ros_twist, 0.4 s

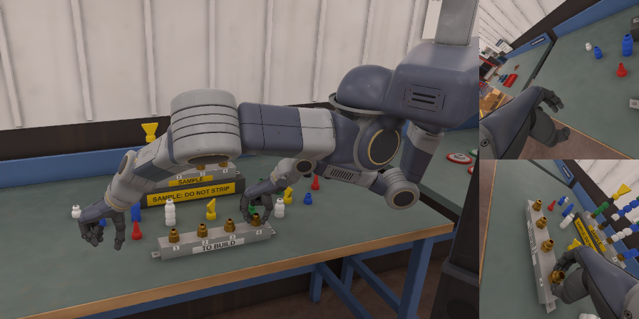R 446 42 909, 1 0 -100, 93 38 1, 21, tips 14 28 124, 23 64 125, 6 63 124, -10 40 58, -21 41 53. L 538 460 993, 0 0 -100, -94 -34 0, 38, tips 15 -20 124, 23 -74 125, 6 -73 125, -10 -40 66, -21 -39 60. Base. Camera -221 866 1555, 61 -68 -40, -74 -67 2

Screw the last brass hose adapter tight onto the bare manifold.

right_twist: {linear: {x: 0.000, y: -0.001, z: -0.001}, angular: {x: 0.00, y: 0.00, z: -2.03}}
right_gripper: {position: 0.006}
right_thumb: {thumb_x: 0.003, thumb_y: 0.000, thumb_z: -0.002}
right_index: {index_x: 0.000, index_y: 0.000, index_z: 0.000}
right_middle: {middle_x: 0.000, middle_y: 0.000, middle_z: 0.000}
right_ring: {ring_x: 0.000, ring_y: 0.000, ring_z: 0.000}
right_little: {little_x: -0.001, little_y: 0.002, little_z: -0.002}
left_twist: {linear: {x: 0.000, y: 0.001, z: 0.000}, angular: {x: 0.00, y: 0.00, z: 0.00}}
left_gripper: {position: 0.039}
left_thumb: {thumb_x: 0.000, thumb_y: 0.000, thumb_z: 0.000}
left_index: {index_x: 0.000, index_y: 0.000, index_z: 0.000}
left_middle: {middle_x: 0.000, middle_y: 0.000, middle_z: 0.000}
left_ring: {ring_x: 0.000, ring_y: 0.000, ring_z: 0.000}
left_little: {little_x: 0.000, little_y: 0.000, little_z: 0.000}
cmd_vel: {linear: {x: 0.000, y: 0.000}, angular: {z: 0.000}}
